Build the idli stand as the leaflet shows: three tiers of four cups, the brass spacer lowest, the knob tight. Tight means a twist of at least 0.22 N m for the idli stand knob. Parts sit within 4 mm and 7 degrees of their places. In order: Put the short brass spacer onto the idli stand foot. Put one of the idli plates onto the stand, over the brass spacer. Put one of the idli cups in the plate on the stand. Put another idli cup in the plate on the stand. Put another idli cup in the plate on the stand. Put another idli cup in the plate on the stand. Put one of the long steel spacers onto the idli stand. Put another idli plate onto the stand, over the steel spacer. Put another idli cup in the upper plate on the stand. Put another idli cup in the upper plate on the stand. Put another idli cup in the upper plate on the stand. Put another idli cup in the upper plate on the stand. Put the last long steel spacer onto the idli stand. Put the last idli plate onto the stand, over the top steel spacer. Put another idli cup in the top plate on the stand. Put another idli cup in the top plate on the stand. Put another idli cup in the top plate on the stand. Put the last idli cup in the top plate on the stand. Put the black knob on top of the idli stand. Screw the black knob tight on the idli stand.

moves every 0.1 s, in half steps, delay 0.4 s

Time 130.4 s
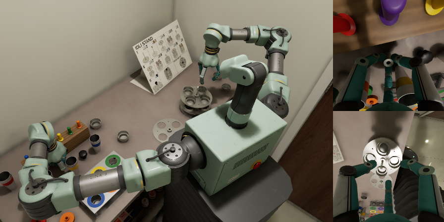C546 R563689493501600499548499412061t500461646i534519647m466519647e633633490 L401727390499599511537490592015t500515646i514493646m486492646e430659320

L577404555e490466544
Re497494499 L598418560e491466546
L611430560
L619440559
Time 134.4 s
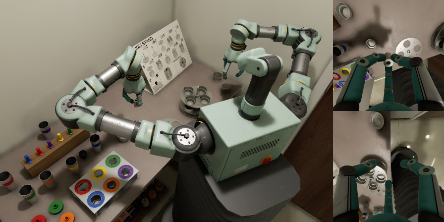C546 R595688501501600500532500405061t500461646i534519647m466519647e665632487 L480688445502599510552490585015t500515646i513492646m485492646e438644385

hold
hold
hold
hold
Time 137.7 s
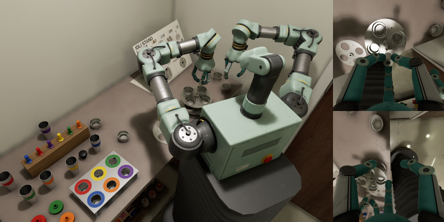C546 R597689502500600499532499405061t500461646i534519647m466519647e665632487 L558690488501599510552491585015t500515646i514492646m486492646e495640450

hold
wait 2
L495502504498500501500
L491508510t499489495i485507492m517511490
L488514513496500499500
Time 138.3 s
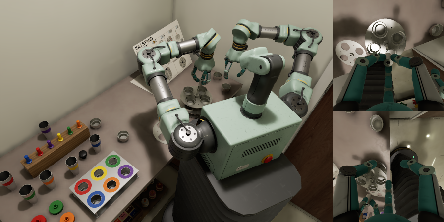C546 R597689502500600499532499405061t500461646i534519647m466519647e665632487 L557690488501599510552491585015t500515646i514492646m486492646e494640450

L490516512496500499500
L491512510
L493510505
L496510501
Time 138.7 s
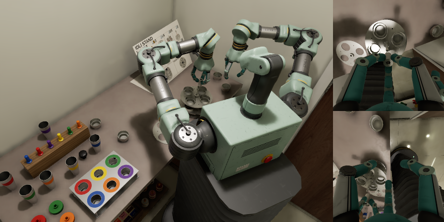C546 R597689502500600499532499405061t500461646i534519647m466519647e665632487 L556692489501600509553492585015t500515646i514492646m486492646e495641450

L497510499
L499510496
L499510496
hold
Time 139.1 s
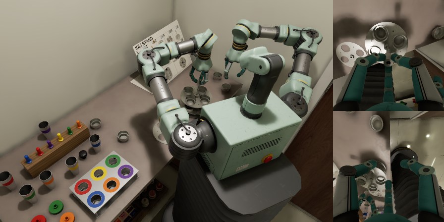C546 R597689502500600499532499405061t500461646i534519647m466519647e665632487 L555694491501600507552493585016t500515646i514492646m486492646e494642450

hold
hold
hold
L499506496
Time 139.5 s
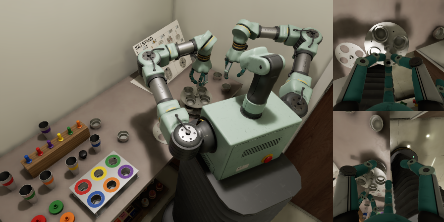C546 R597689502500600499532499405061t500461646i534519647m466519647e665632487 L555696491501600507552493585016t500515646i514492646m486492646e494644451

L499516498
L499532498498500501500
L499542498
L499550496
L499552496
L499546496
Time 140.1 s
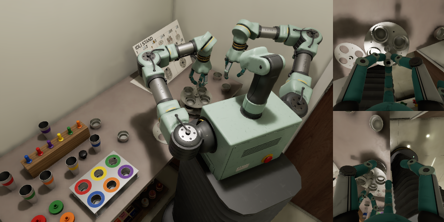C546 R597689502500600499532499405061t500461646i534519647m466519647e665632487 L555698491501600507552493585016t500515646i514492646m486492646e494645451

L499536496
L499522496
L499512496
hold
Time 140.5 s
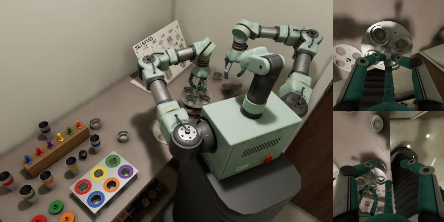C546 R597689502500600499532499405061t500461646i534519647m466519647e665632487 L555706491501600506552494585016t500515646i514492646m486492646e494651451

hold
hold
Rt500504500i496498500m504498500 Lt499492496i489505494m513508492
Rt500505500i495497500 Lt500497499i496502498m505503498
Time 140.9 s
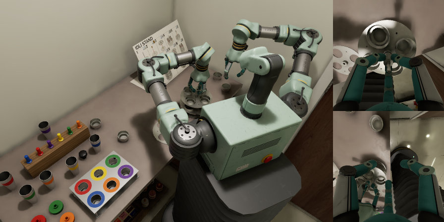C546 R597689502500600499532499405061t500461646i534519647m466519647e665632487 L555710491501600507552494585016t500515646i514492646m486492646e494653451

Rm504498500 Lt500501500i501500500m499500500
Rt500505500i495497500m504497500 L499492496t500502500i502499500m498499500
Rt500501500i498499500m502499500 L499480496t500503500i503498500m497499500
Rt500506499i492495498m508495498 L499464496t500504500i503498500m497498500
Rt500502500i497498499m503499499 L499442498t500512500i510494500m490494500
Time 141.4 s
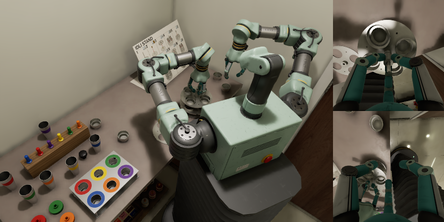C546 R597689502500600499532499405053t500466646i530517647m470518647e665632487 L555710491501600507552494585017t500516646i515492646m485491646e494653451

Rt500507498i491495497m508495497 L499426496t500520500i516490500m483490500
Rt500499501i502501501m498501501 L495428493t500523500i520488500m480488500e501462496
R496496495i503502501 L488442490500498500500t500517500
R485500486500496500500 L467466480500494500500m492495500
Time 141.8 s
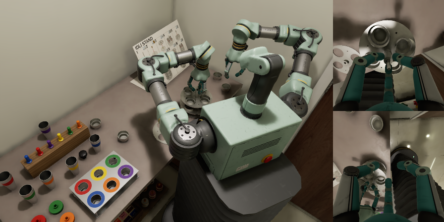C546 R597689502500600499532499405041t500470646i524514646m475514645e665632487 L555705491501600507552494585033t500524647i521488646m479488647e494650451

R469502473500492500500 L444488469498490501500
R445506454500490500500 L417508453497490499500
R425508440500490500500 L398522441497488499500
R409510424500490500500 L387530434497490499500
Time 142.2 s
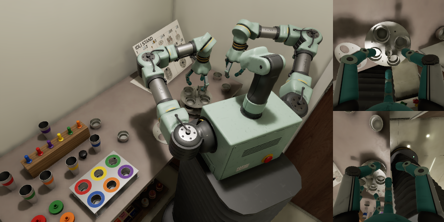C546 R596689502500600499532499405043t500470647i525515646m474515646e665632487 L554696490501600507552494586071t500544647i537478647m462478647e493644450

R398514418500490500500 L381536430498490501500
R394518413500488500500 L381538430498490501500
R394524413500488500500 L381540428498488501500
R394530413501488502500 L383540427498488501500
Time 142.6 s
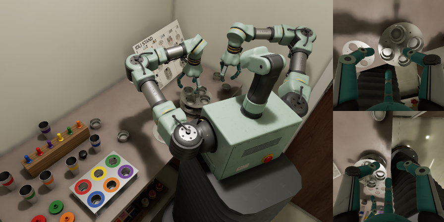C546 R586691494500600499538499407044t500469647i526515646m474515646e656632491 L539699482501600506546495589073t500545647i538478646m462478647e478647443

R397538414501490502500 L382540425496488499500e405536400
R398546416501490502500 L384540425496490499500e414536397
R399556419500488500500 L384538425496490499500
R399562426500488500500 L386536424498490501500
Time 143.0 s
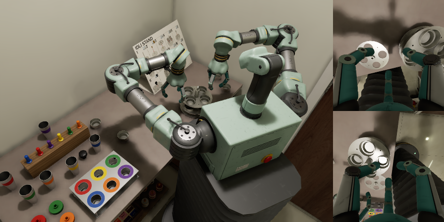C546 R569694480501600500543499410044t500469647i526515646m474515646e637633495 L520705471500600505541495591073t500545647i538478646m462478647e461651430

R398564430500488500500 L385532422498490501500
R399564432501490502500 L384530420498488501500
R397564433499490503500 L384526420498488501500
R398564435499488503500 L385526422498488501500
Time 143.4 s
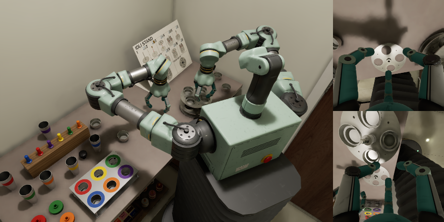C546 R553703468501600500549500413044t500469647i526515646m474515646e616638497 L501712460501600503535497593073t500545647i538478646m462478647e448656412

R399566436501488502500 L387524422496490501500
R407566442501488502500 L395524425496490501500
R418564449501490502500 L405524432498490501500
R440556462501490502500 L425524446498488501500
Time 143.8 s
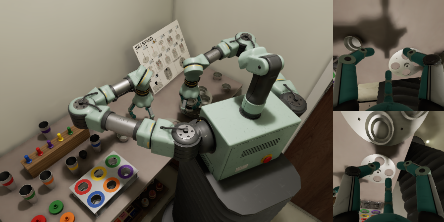C546 R536714457501600500554499416044t500469647i526515646m474515646e595645493 L482717447501600503529497596073t500545647i538478646m462478647e439659390

R461546474501490502500 L449524463498490501500
R480530486501492502500 L471516479498492501500
hold
hold
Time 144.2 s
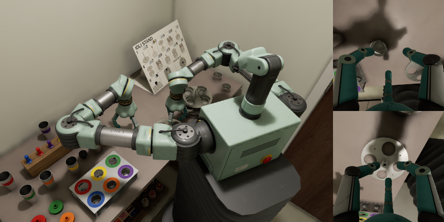C546 R522724449501600500559500419044t500469647i526515646m474515646e580653486 L466722436501600501524499597073t500545647i538478646m462478647e436660372

hold
hold
hold
hold
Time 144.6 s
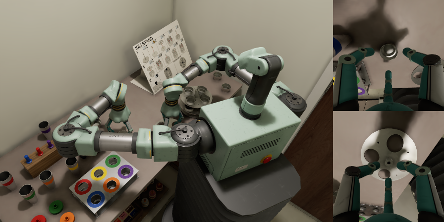C546 R519728447500600500562500421044t500469647i526515646m474515646e577656485 L462724433501600500520499598073t500545647i538478646m462478647e435660368

L504496501
L507496502
hold
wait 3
R506524500t500506500i496498500m504498500
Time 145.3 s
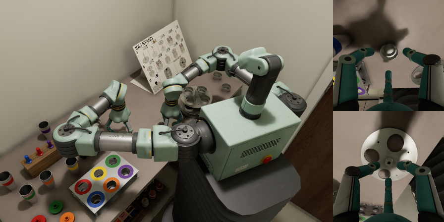C546 R519728447500600500562500422044t500469647i526515646m474515646e577656485 L463724434500600500520499598073t500545647i538478646m462478647e435660369

R509548501
R509556501499500498500t500506500i496498500m504498500
R505546502t500506500i496498500m504498500
R504528499t500506500i496498500m504498500
R504516499t500506500i496498500m504498500
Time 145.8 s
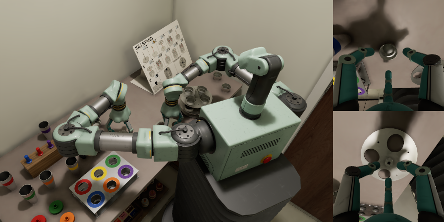C546 R519730447500600500562500422041t500472647i525514646m475514647e577658485 L463724434500600501520499598073t500545647i538478646m462478647e435660369

Rt500506500i496497500m504498500
Rt500506500i496497500m504498500
R502498499t500500499i496497500m504497500
Ri496498500m504497500
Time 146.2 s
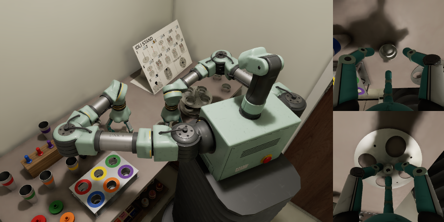C546 R520737447501600500562499421029t500480647i520512646m479512647e577662484 L463724434500600500520499598073t500545647i538478646m462478647e435660369

Ri498499500m500499500
Rt500507498i494497497m506497497
Rt500513496i488494493m512493493
R502494499t500514495i486493492m515492492
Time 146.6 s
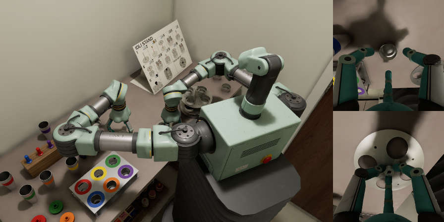C546 R520738447501600500562499422021t500483647i516509647m483510647e577662484 L463724434500600500520499598073t500545647i538478646m462478647e435660369

R504482499t500509496i489494494m512493494
R506462498
R512434504501498502500
R520408510t500509496i489494494m512492493
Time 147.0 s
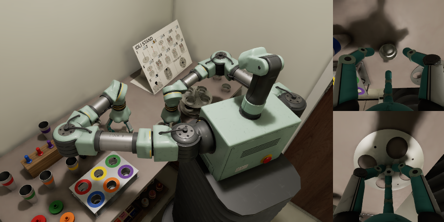C546 R520738447501600500562499422017t500486646i515508646m484509646e577662484 L463724434500600500520499598073t500545647i538478646m462478647e435660369

R531384521500496500500t500510496i488493494m513492493
R541372530t500511495i486493493m515491492
R551368541500496500500t500513494i485492492m517490491
R558372549498496501500
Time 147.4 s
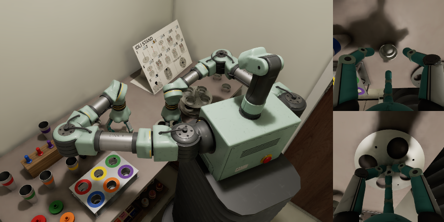C546 R520732448501600500562500422017t500486646i515508646m484510646e578657486 L463724434501600500520499598073t500545647i538478646m462478647e435660369

R566380559498496501500
R570388571500496500500t500512494
R576404581500496500500
R579424591500496500500
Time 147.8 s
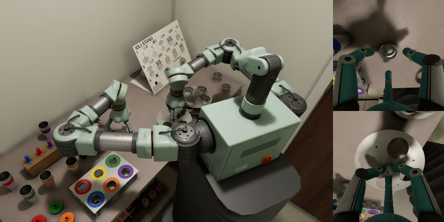C546 R526713453500600500564500423017t500486646i515509646m484510646e588642489 L463724434501600500520499598073t500545647i538478646m462478647e435660369

R577454598500496500500
R571482598499496498500
R558504583499496498500
R544512563
